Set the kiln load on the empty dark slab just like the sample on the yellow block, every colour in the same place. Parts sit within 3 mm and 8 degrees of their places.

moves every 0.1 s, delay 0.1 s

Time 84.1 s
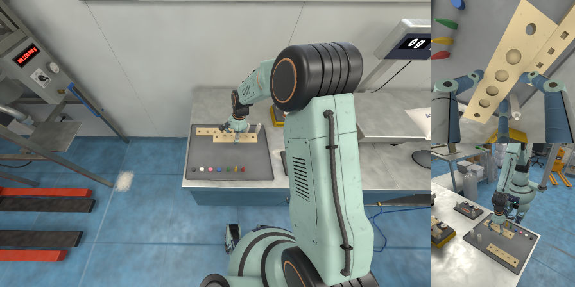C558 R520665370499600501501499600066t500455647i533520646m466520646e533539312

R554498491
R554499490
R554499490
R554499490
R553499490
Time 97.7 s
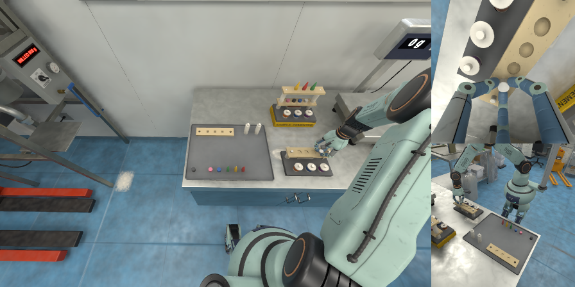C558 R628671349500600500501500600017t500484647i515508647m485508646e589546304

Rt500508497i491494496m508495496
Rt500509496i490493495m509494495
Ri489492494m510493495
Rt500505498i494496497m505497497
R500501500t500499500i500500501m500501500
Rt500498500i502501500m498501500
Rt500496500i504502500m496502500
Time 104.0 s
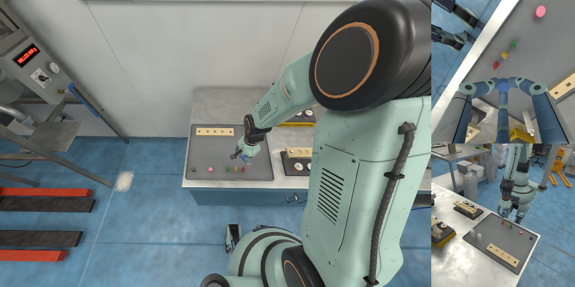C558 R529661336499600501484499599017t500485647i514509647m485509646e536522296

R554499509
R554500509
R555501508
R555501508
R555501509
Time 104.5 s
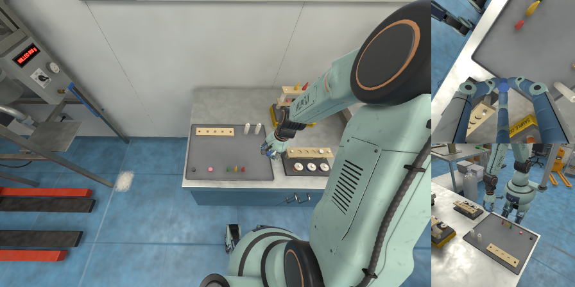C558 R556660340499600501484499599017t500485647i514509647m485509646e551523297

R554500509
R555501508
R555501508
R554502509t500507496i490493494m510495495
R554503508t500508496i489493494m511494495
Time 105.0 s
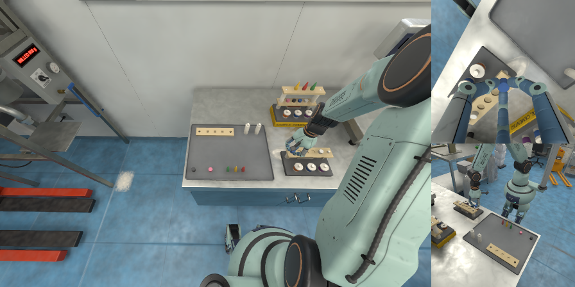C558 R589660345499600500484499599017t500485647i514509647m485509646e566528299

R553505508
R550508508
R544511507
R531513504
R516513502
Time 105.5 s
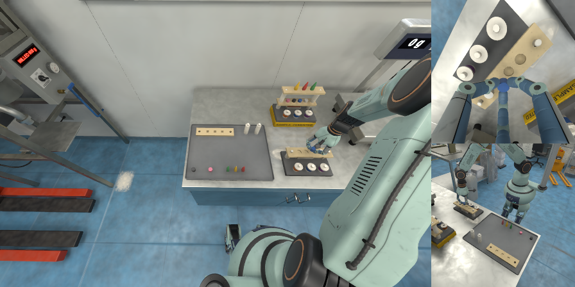C558 R614664349499600500484500599017t500485646i514508647m485509646e580538302

R506508501
hold
R500500500500500499500
hold
hold
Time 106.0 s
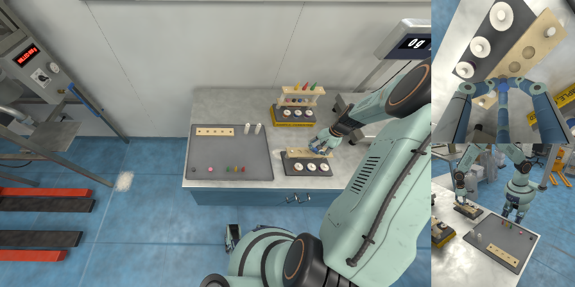C558 R619667350501600500484500599017t500485646i514508647m485509646e583541304

hold
R500502499
R499504498
R499504498
R500504500
R501504500
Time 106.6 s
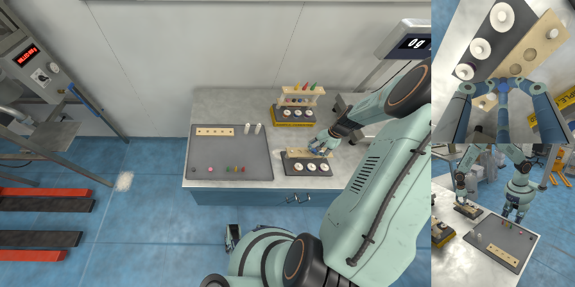C558 R618669349501600500484500599017t500485646i514508647m485509646e583542304

R500503500
R500503500
R500503500
R500502500
hold
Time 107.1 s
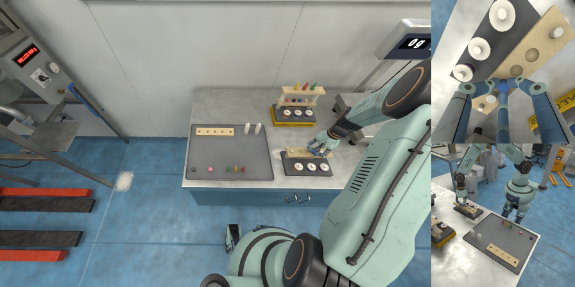C558 R619671349501600500484500599017t500485646i514508647m485509646e584543305

hold
Rt500504498i494497497m506497497
R500500500t500499500i499500500m501500500
Rt500498500i502501500m498501500
R500498500t500496500i504502500m496502500
R498491500t500496500i504502500m496502500
R494484500
R478482498t500498500i502501500m499501500
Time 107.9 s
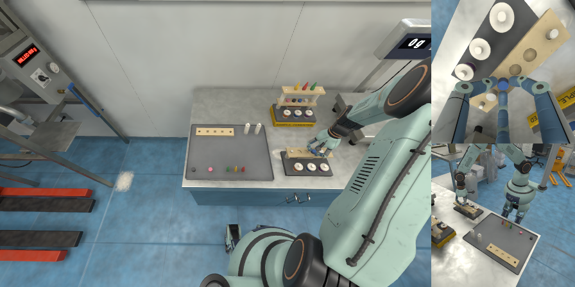C558 R618668349501600500484500599026t500480647i518510647m481511647e583542304

R462485496t500497500i502501500m499501500
R452491495m499501500
R448496494
R447499494
R448499494
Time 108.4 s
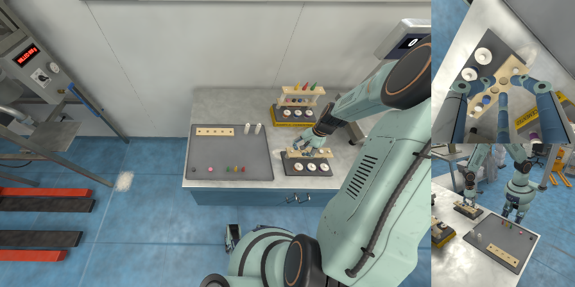C558 R598662347501600501484500599031t500477647i520512647m480512647e571532301

R448500494
R447500494
R448500494
R448499495
R448500494
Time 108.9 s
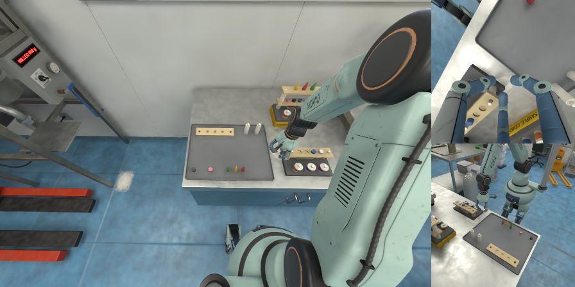C558 R566662343501600501484500599031t500476647i520512647m480512647e557526300

R448500494
R448500494
R447500494
R447500494
R447500494
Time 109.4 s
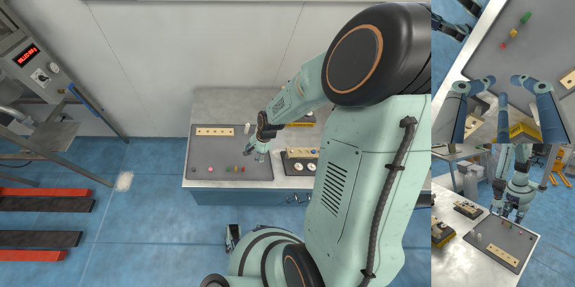C558 R537662340501600501484500599031t500476647i520512647m480512647e542524299

R448500494
R447500494
R448500494
R448501494
R447501495
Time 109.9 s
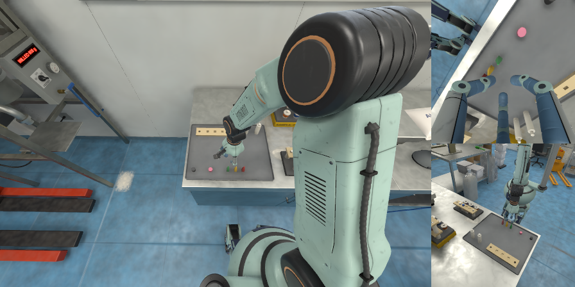C558 R508662336501600501484500599031t500476647i520512647m480512647e527525297

R447502494
R449505493
R449508494500499501500
R450513494
R453519495
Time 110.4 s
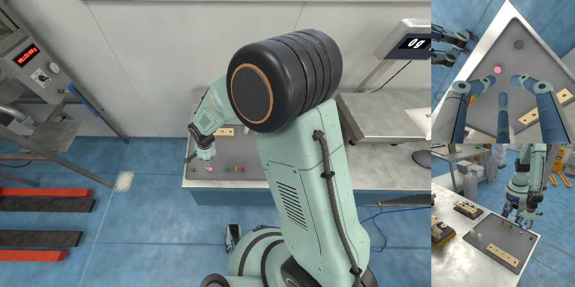C558 R479665333501600501483500599031t500476647i520512647m480512647e511530297

R462527495
R472532496
R484528498
R494519500
R499509500
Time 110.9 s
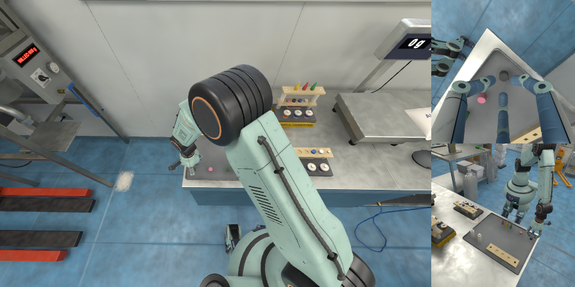C558 R463678331501600500483500599031t500476647i520512647m480512647e497543300

R500503500
hold
hold
hold
R501506500
R501511500
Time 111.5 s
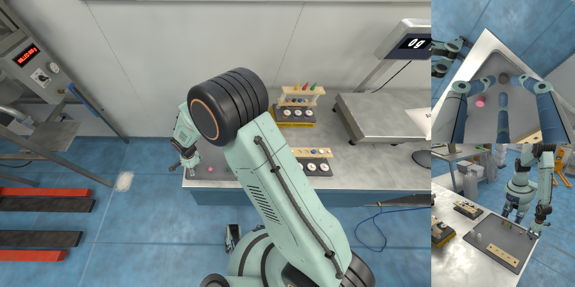C558 R462681331500600501483499599031t500476647i520512647m480512647e496545301

R500513500
R500512500t500505500i495497500m504497500
R500509500
R500504500t500505500i495497500m504497500
R500501500t500505500i495497500m505497500
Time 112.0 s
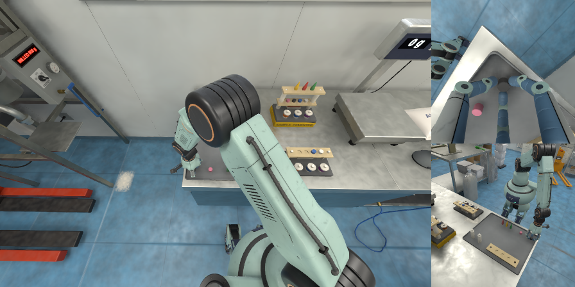C558 R463687331500600500483500599023t500481647i517510647m483510647e495550303

Rt500505500i495497500m505498500
Rt500501499i498499499m501500499
Rt500503498i494497497m505497497
R500499500t500507496i490495494m509495494
R500490500t500509496i488493493m512493494
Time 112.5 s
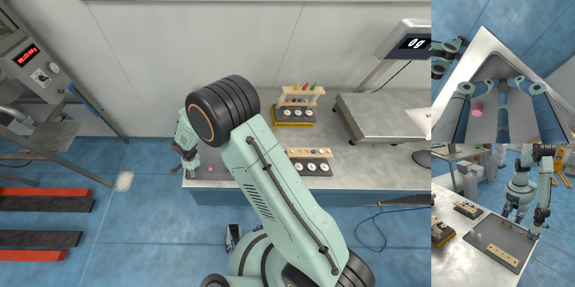C558 R463687331500600501483499599018t500483646i514508647m484509647e495550303

R502479500
R510467502m511494495
R520461503
R532463504m511495495
R542471505
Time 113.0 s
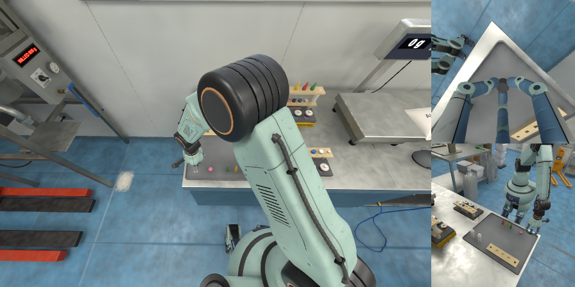C558 R469671332500600501483499599017t500484646i514508646m485508646e501539299

R548480507
R552487508
R553493507
R553496507
R553498507
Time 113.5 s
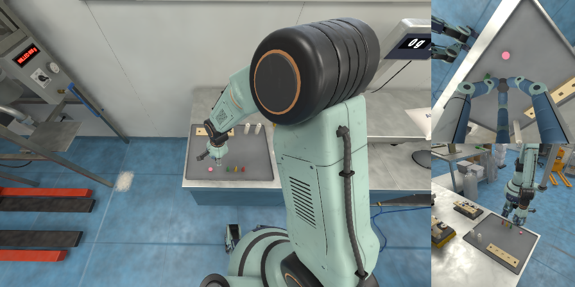C558 R494663335499600501483499599017t500484646i514508646m485508646e519528297

R553499507
R554500507
R554500507
R553500507
R553500506
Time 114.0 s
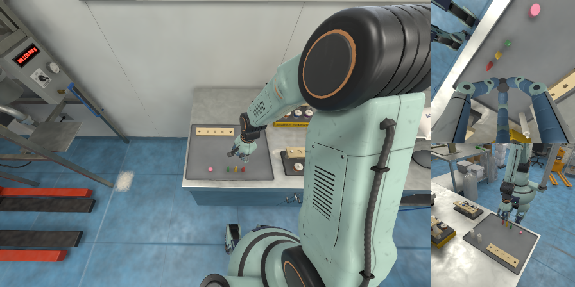C558 R526663340499600500483499599017t500484646i514508646m485508646e534525299

R553501506
R553501507
R554500507
R554500507
R553500507
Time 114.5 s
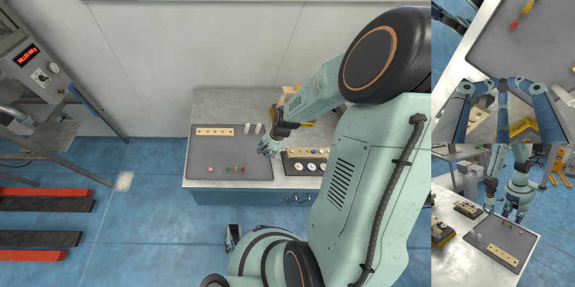C558 R556663343500600500483500599017t500484646i514508646m485508646e549526300

R553500507
R553501506
R554501507
R553501507
R553501507
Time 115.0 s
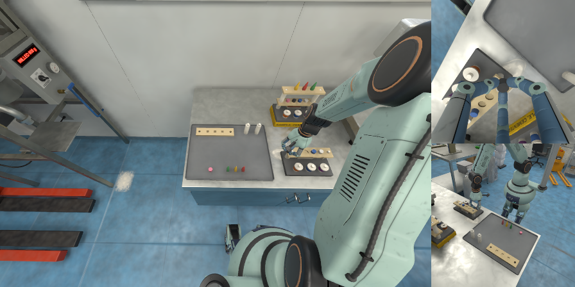C558 R586663347500600500483500599017t500484646i514508646m485508646e564530301

R550504506
R545507505
R531510504
R518510503
R507506501
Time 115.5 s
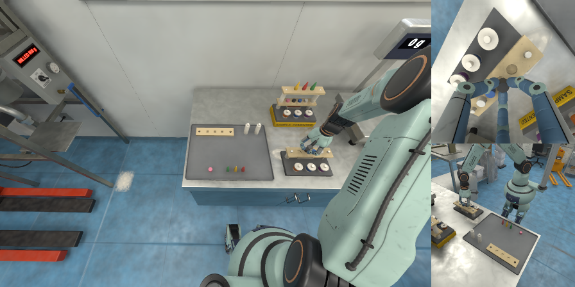C558 R608667350500600500483500599017t500484646i514508646m485508646e577537304

R502502500
hold
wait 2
R500501500
R500503499
R499505498
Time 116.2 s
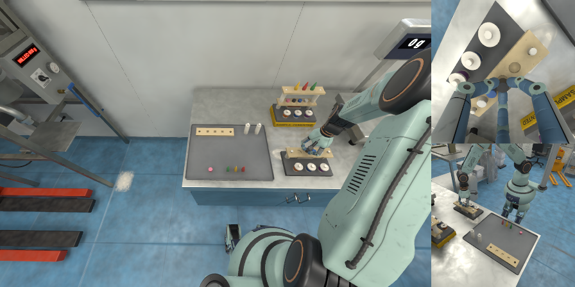C558 R610668350501600500483500599017t500484646i514508646m485508646e579539304

R499505499499501500500
R500504500
R500503500500500500500
R500503500
R500504500
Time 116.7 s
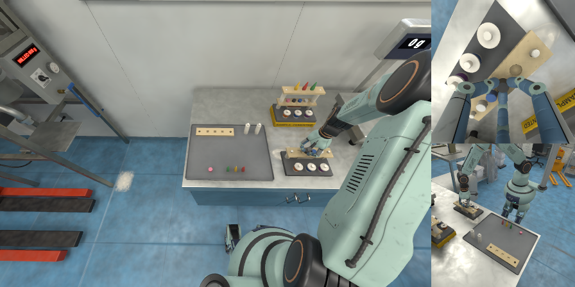C558 R609670350501600500484500599017t500484646i514508646m485508646e579540305

R500503500
R500502500i489495495m511494495
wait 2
Rt500506498i492497497m508496497
Rt500502499i498499499m502499499
R500501500t500499500i501501500m499501500
R500500500t500496500i503502500m497502500
R498492500t500496500i504502500m496502500
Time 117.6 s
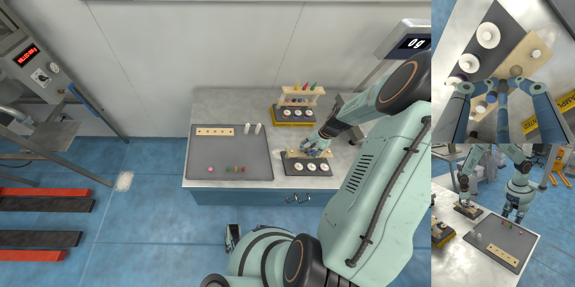C558 R609671350501600500484500599019t500482646i515508646m484509646e579541306

R493484499
R477482496i503502500m499501500
R460486494t500497500i503502500m498502500
R451491493
R448496493
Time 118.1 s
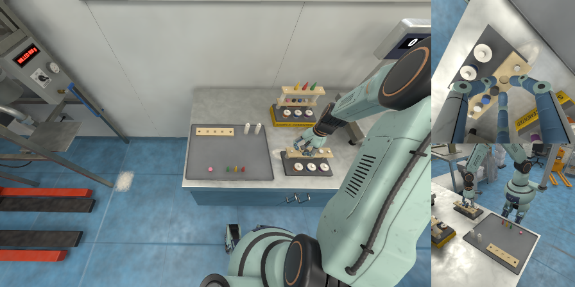C558 R597664348501600500484500599029t500478646i519511646m480511646e573534302

R446498492
R446499492
R446500492
R446500492
R447500493
